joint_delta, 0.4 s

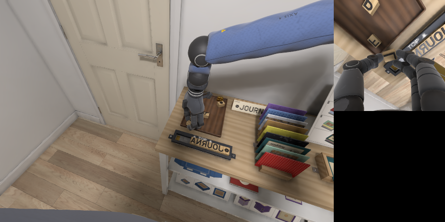R joints 108 6 -113 111 -64 9 -32, 605 135 76, 0 1 -100, -70 -72 -1, 28, tips 0 -27 176, 15 26 178, -15 21 177. Torso joints 668. Base. Camera 129 32 664, 61 29 -73, 43 -90 0

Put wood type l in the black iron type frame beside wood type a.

R476508533545465477876485t500504499i500495498m500501500 T501 B500500500
